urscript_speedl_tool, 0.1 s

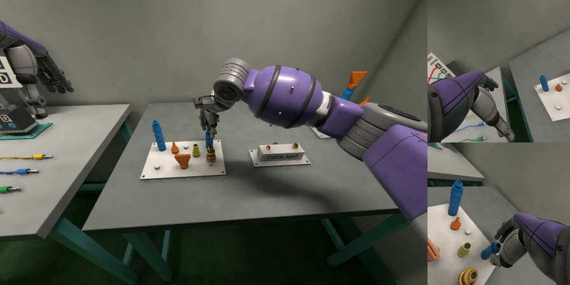R -15 315 443, 0 100 0, -40 0 92, 36, tips 15 21 124, 24 72 125, 6 72 125, -10 40 66. L -316 135 301, 0 100 0, 30 0 -95, 96, tips 15 12 123, 21 -106 124, 4 -106 125, -13 -107 122. Camera 397, 0 64 77, 100 0 0

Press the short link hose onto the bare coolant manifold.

speedl(in_tool([0.002, 0.000, 0.077, 0.00, 0.00, 0.00]), a=5) # right
rq_move(159) # right
set_thumb([0.000, 0.000, 0.000]) # right
set_index([0.000, 0.000, 0.000]) # right
set_middle([0.000, 0.000, 0.000]) # right
set_ring([0.000, 0.000, 0.000]) # right
speedl(in_tool([0.000, 0.000, 0.000, 0.00, 0.00, 0.00]), a=5) # left
rq_move(0) # left
set_thumb([0.000, 0.000, 0.000]) # left
set_index([0.000, 0.000, 0.000]) # left
set_middle([0.000, 0.000, 0.000]) # left
set_ring([0.000, 0.000, 0.000]) # left
